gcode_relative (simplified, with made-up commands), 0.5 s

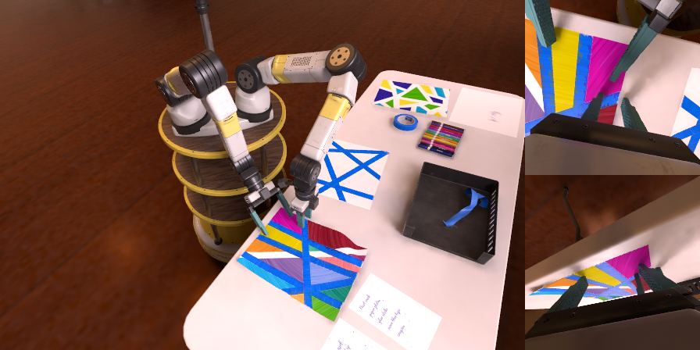R 561 124 18, 64 34 -69, -48 88 0, 110. L 569 223 14, -1 2 -100, -68 73 3, 39. Camera 1220 3 929, -71 9 -70, 19 98 -7

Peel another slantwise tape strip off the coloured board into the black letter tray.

T2 G91 G1 X0.0 Y0.0 Z0.0 A-0.1 B-0.1 C0.0 S15.8
